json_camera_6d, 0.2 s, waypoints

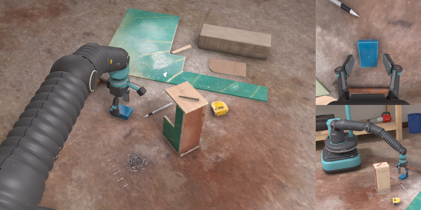R -144 4 1297, -3 69 72, -39 66 -65, 70. Camera 982, 3 -70 -72
{"arm": {"position": [-0.144, 0.004, 1.297], "rotation": [0.920, 0.300, -0.251, -0.390, 0.656, -0.646], "gripper": 0.070}}

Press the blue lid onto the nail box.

{"arm": {"position": [-0.142, -0.029, 1.263], "rotation": [0.920, 0.300, -0.251, -0.390, 0.655, -0.647], "gripper": 0.070}}
